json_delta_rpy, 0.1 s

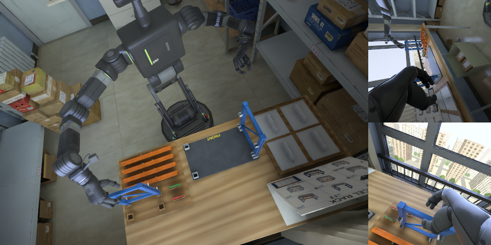R 587 -490 307, 9 33 -94, 97 -25 0, 34, tips 15 22 124, 24 71 125, 6 71 125, -10 40 66, -21 39 60. L 339 359 174, 77 0 -64, -1 100 0, 24, tips 15 -27 124, 24 -67 125, 6 -66 125, -10 -40 66, -21 -39 60. Base. Camera 886 -177 1069, -47 8 -88, 51 84 -19

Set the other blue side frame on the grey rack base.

{"right": {"position": {"x": -1.1, "y": 0.6, "z": -7.2}, "rotation": {"roll": 0.0, "pitch": 0.0, "yaw": -0.3}}}
